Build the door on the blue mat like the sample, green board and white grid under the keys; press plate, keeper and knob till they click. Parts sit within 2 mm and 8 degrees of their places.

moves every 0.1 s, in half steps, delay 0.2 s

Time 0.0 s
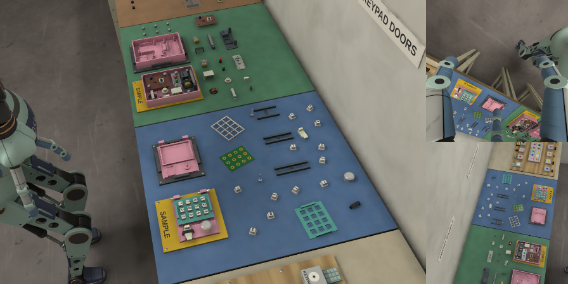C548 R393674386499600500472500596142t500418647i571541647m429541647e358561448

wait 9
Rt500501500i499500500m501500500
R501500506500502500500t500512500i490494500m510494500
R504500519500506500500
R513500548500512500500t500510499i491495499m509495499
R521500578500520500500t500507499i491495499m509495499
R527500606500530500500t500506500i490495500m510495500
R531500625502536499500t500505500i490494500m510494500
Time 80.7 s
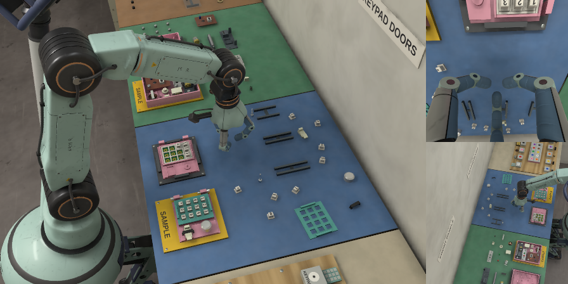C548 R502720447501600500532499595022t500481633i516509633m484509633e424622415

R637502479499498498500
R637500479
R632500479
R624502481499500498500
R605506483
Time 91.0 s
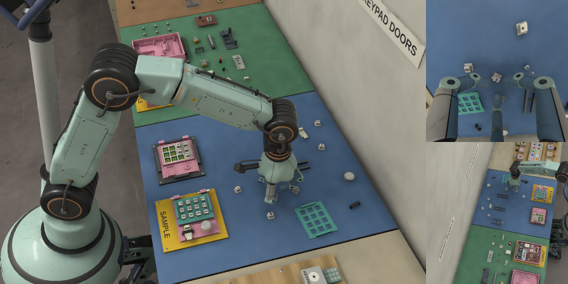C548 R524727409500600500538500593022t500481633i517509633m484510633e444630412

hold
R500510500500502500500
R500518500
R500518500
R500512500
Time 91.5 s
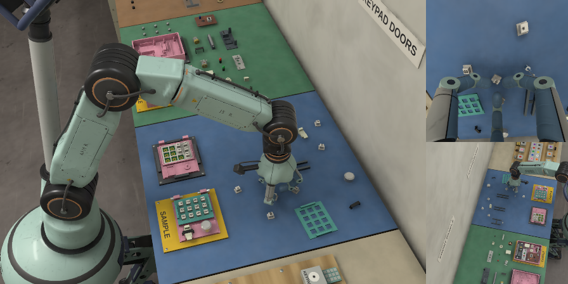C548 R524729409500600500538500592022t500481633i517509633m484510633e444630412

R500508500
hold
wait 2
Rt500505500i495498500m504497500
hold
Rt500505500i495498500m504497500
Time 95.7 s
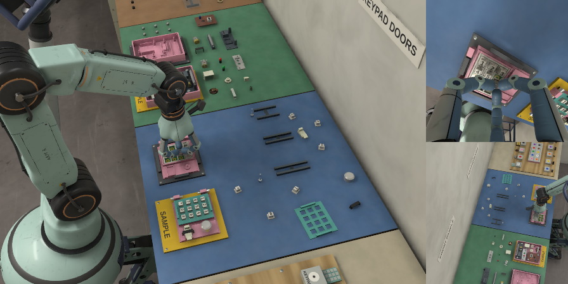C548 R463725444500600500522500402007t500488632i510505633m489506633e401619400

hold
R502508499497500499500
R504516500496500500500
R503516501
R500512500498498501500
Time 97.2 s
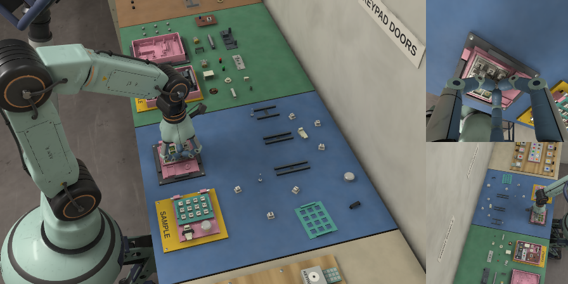C548 R464727443499600498522498403008t500488633i510505632m489506633e404619402

R500474500m493504500
R500478500
R500488500
hold
hold
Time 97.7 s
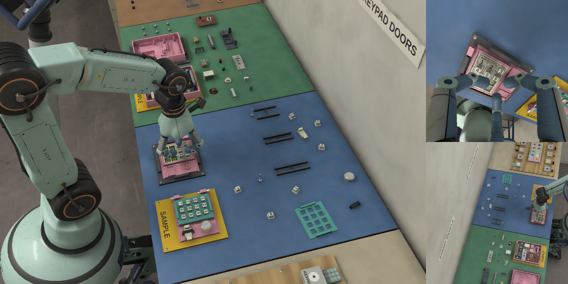C548 R464722443499600498522498403028t500478633i519511632m481511633e401619400

hold
R500496500t500501500i499500500m501500500
R502492499t500506497i493496496m508496495
R508494498500498500500t500504500i497498500m503498500
R521500493500494500500t500508496i491495494m510494494
R549502482500488500500t500500501i501501502m499501502
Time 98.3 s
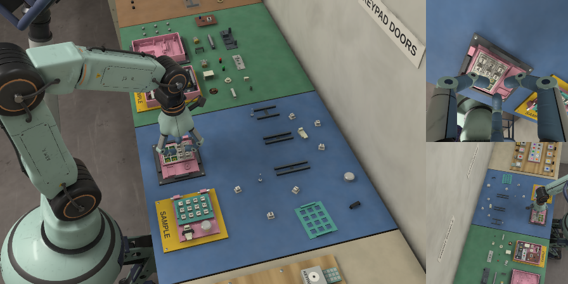C548 R464721443499600498522498403026t500479632i518510632m482511632e401619400

R579500470500480500500t500504498i494496497m506496497
R605500458500474500500t500497503i504502504m496502504
R621500451502470499500
R629500448501466497500m495503503
R633500446501466497500
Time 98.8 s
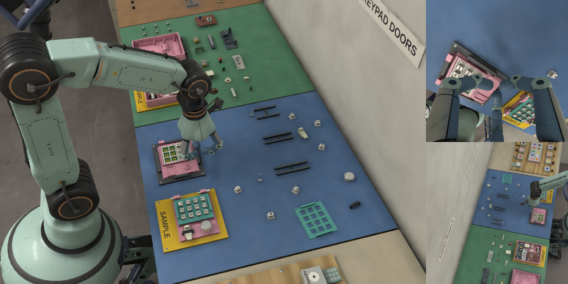C548 R480721437499600498536499407013t500484631i512507630m488507630e409619408

R631500447501466497500m499501500
R629502448501466497500
R628502449498468497500
R622502452498470497500
R599502461501474497500
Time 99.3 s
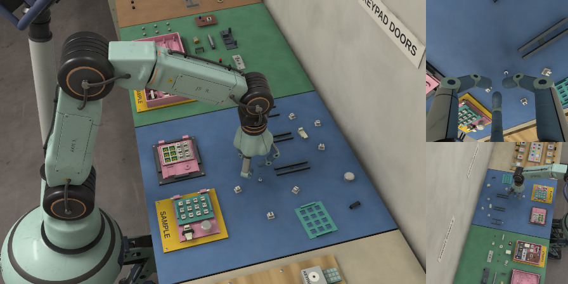C548 R515721423499600500563501422022t500481633i516509633m483510633e435626414

R571508472501480497500
R541518484
R518528495499496498500
R504528500
R500522500
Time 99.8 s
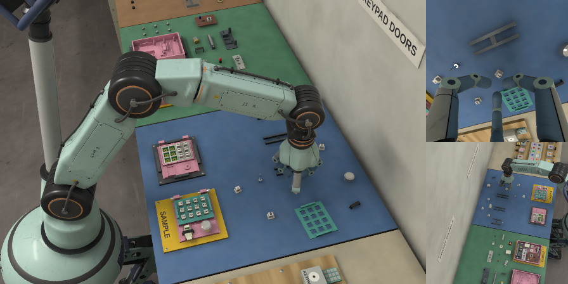C548 R538723413499600500577501437022t500481633i516509633m484510633e454637413

R500512500
R500504500
hold
hold
R500508500500502500500
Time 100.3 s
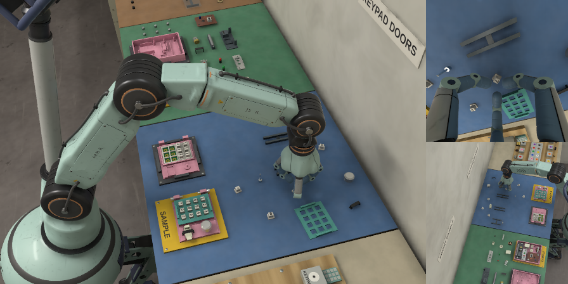C548 R538728413500600500578500437022t500481633i516509633m484510633e456638413

R501518502
R501518502500502500500
R500514500
hold
R500504500
R500502500
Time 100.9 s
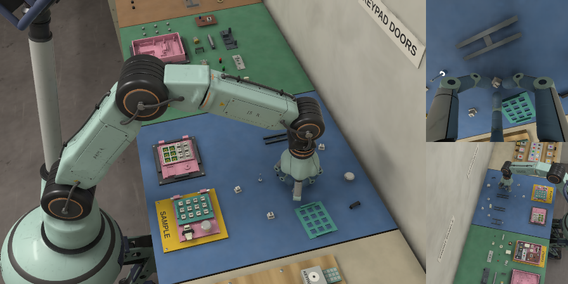C548 R539731413500600500577500436022t500481633i516509633m484510633e457639413

hold
hold
Rt500506500i495497500m505497500
hold
Ri495497500
Rt500505500i495497500m505497500
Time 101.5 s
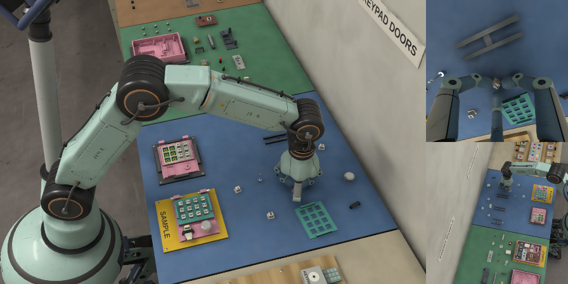C548 R539731413500600500577500436017t500484633i514508633m486508633e457639413

Rt500505500i495497500m505497500
Rt500505500i495497500m505497500
R500502500t500501498i497499498m502499498
Rt500503496i494497494m506497495
Rt500505494i492496492m508496492
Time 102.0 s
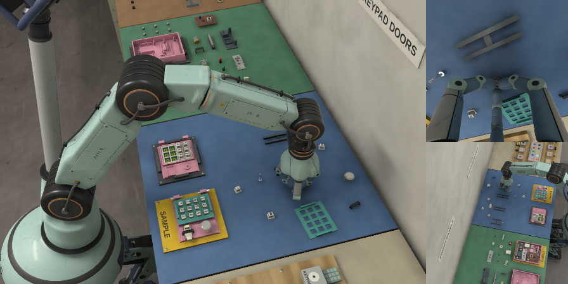C548 R539731413500600500577500436007t500489634i510505635m490506635e457639413

hold
R500500500t500506496
R500490500m508496494
R500478500
R498466501
R495460503500498500500
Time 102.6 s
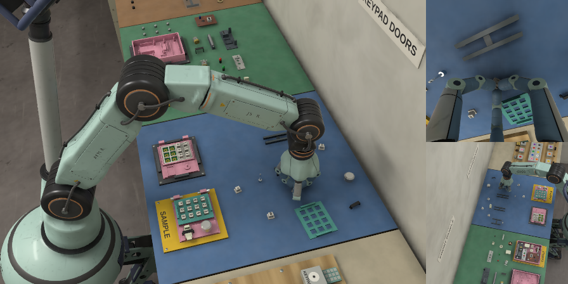C548 R539731413500600500577500436007t500489633i510505633m489506633e456639413

R476462511500492500500
R453468522500484500500
R422480537500476500500
R397494549500468500500
R381500557500462500500
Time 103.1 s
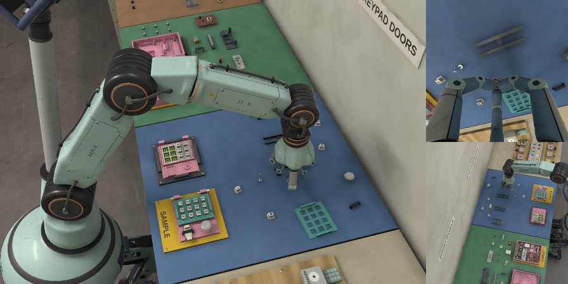C548 R533722416500600500581500441007t500489633i510505633m489506633e450634414

R375500559500460500500
R373500560501460502500
R373498560499460503500
R372500562499458503500
R374500561501458502500
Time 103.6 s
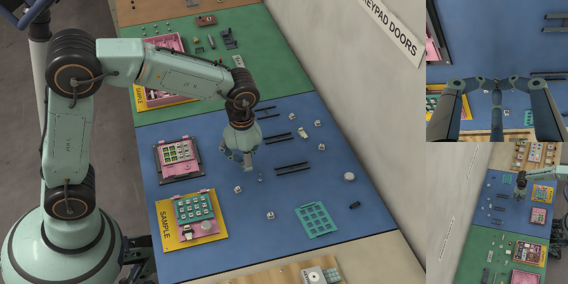C548 R502721431501600500596499471007t500489633i510505633m489506633e424622414

R375500559502460503500
R378500557502462503500
R398500548501468502500
R423500538501474502500
R454506524502484503500
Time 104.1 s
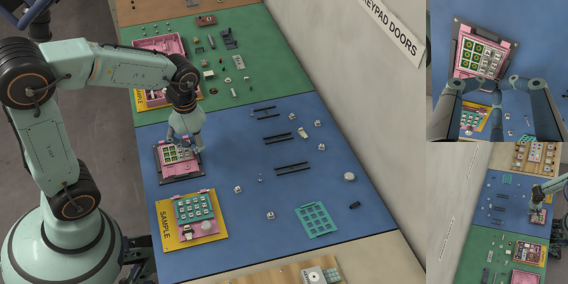C548 R468721447501600500600499509007t500489633i510505633m489506633e404619402

R479514512
R494518506
R499518503
R500510500500500500500
R500504500
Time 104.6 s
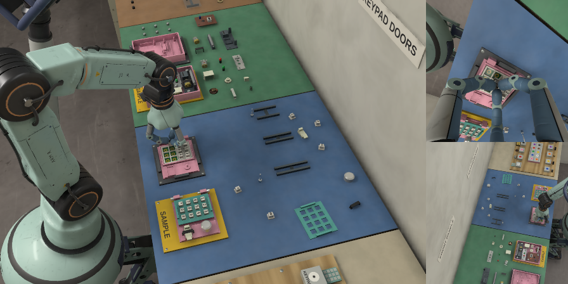C548 R457723452500600500598500522007t500489633i510505633m489506633e404619397

hold
hold
R501508502497498499500
R501514502
R501514502
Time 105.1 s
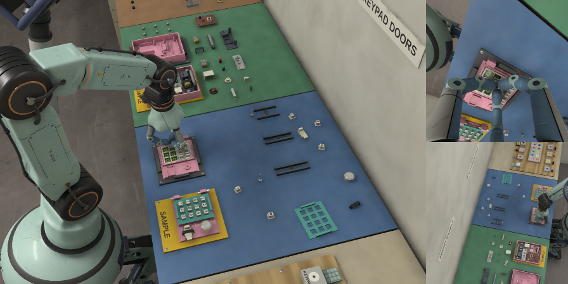C548 R457725453500600500598500522007t500489633i510505633m489506633e404619397

R500512500
hold
R500504500
hold
hold
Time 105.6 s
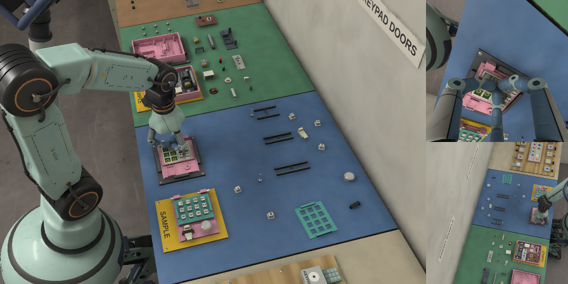C548 R457728453501600499597500523007t500489633i510505633m489506633e406619399

hold
R500498500t500503498i495498497m505498497
R500496500t500501500i499500500m501500500
R500494500t500498500i502501500m498501500
R500494500t500495500i504502500m496502500
R500488500t500492500i507504500m494504500
R500480500m495503500
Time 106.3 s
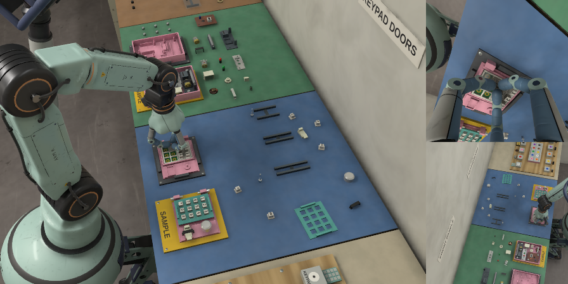C548 R457727453501600499597500523008t500489633i510506633m489506633e406619399

R500474500
R503472498
R516480487
R530490472
R557496450
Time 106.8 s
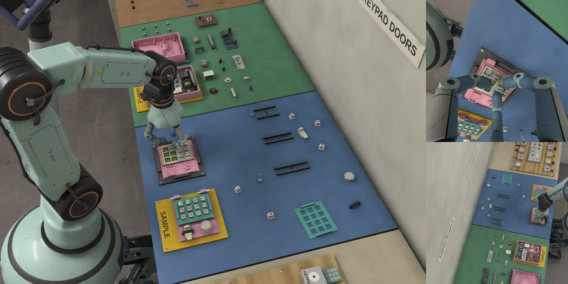C548 R457722453501600499597500523023t500481633i517509633m483510633e404619397

R582500429499502498500
R596502414
R602500408499502498500
R604500408
R606500407499502498500
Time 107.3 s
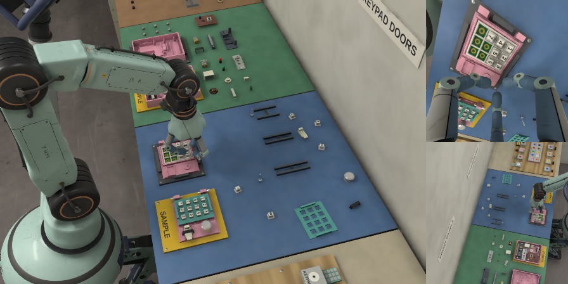C548 R474721437500600500598500522023t500481633i517509633m483510633e403618405

R607502404
R605502405497502499500
R604502408497502499500
R596502414499502498500
R578504431499502498500
